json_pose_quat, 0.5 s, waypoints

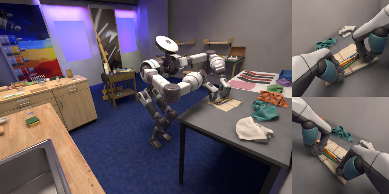R 624 90 835, 1 11 -99, 100 -8 0, 0, tips 20 53 153, 30 64 155, 5 60 153. L 663 213 836, -5 -14 -99, -92 39 -1, 0, tips 20 -49 154, 30 -65 156, 6 -63 154. Base. Camera 1107 -1068 1407, -72 57 -41, 65 76 -8
{"right": {"position": [0.624, 0.090, 0.835], "rotation": [0.037, -0.733, -0.678, -0.039], "gripper": 0.000, "thumb": [0.020, 0.053, 0.153], "index": [0.030, 0.064, 0.155], "middle": [0.005, 0.060, 0.153]}, "left": {"position": [0.663, 0.213, 0.836], "rotation": [0.061, 0.553, -0.830, 0.044], "gripper": 0.000, "thumb": [0.020, -0.049, 0.154], "index": [0.030, -0.065, 0.156], "middle": [0.006, -0.063, 0.154]}, "base": [0.000, 0.000, 0.000]}

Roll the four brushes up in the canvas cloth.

{"right": {"position": [0.626, 0.090, 0.838], "rotation": [0.041, -0.733, -0.678, -0.038], "thumb": [0.021, 0.055, 0.152], "index": [0.030, 0.062, 0.154], "middle": [0.005, 0.063, 0.154]}, "left": {"position": [0.665, 0.211, 0.839], "rotation": [0.067, 0.553, -0.830, 0.038], "thumb": [0.022, -0.059, 0.151], "index": [0.029, -0.055, 0.152], "middle": [0.006, -0.061, 0.154]}}
